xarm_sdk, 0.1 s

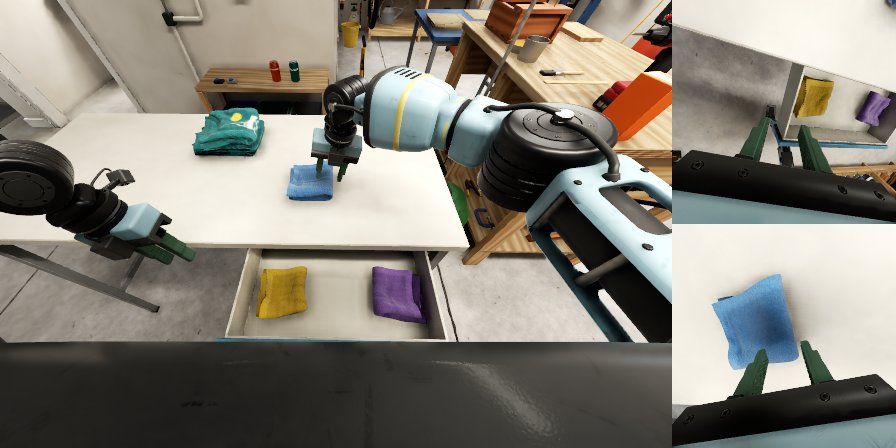R 636 18 891, 8 19 -98, 0 -98 -19, 46. L 378 302 924, 0 -26 -97, 0 -97 26, 41. Base. Head 0 55. Camera 184 0 1306, 57 0 -82, 0 -100 0
right.set_servo_cartesian([635.9, 17.8, 891.0, -168.9, -4.6, -1.2])
right.set_gripper_position(357)
left.set_servo_cartesian([378.3, 302.4, 923.6, 164.9, -0.2, 0.1])
left.set_gripper_position(317)
base.move(0.0, 0.0, 0.0)
head.move(0.0, 54.9)

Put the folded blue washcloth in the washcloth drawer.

right.set_servo_cartesian([662.7, 23.5, 883.9, -167.4, -5.6, -1.3])
left.set_servo_cartesian([378.2, 302.5, 923.5, 164.8, -0.2, 0.1])
